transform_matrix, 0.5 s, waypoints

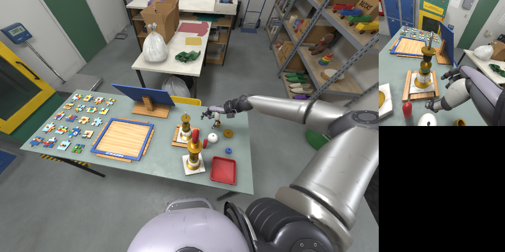R 479 -130 154, -30 39 -87, 79 61 0, 40, tips 13 3 104, 12 76 106, 6 37 62, -9 34 55. Base. Head -5 57. Camera 121 -9 680, 55 -5 -84, -9 -100 0
matrix: -0.525 0.795 -0.304 0.479 0.690 0.607 0.393 -0.130 0.497 -0.004 -0.867 0.154; gripper: 0.040; thumb: 0.013 0.003 0.104; index: 0.012 0.076 0.106; middle: 0.006 0.037 0.062; ring: -0.009 0.034 0.055
base: 0.000 0.000 0.000
head: -0.091 0.987

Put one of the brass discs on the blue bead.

matrix: -0.643 0.673 -0.366 0.502 0.583 0.740 0.336 -0.037 0.497 0.003 -0.867 0.192; gripper: 0.041
head: -0.089 0.985
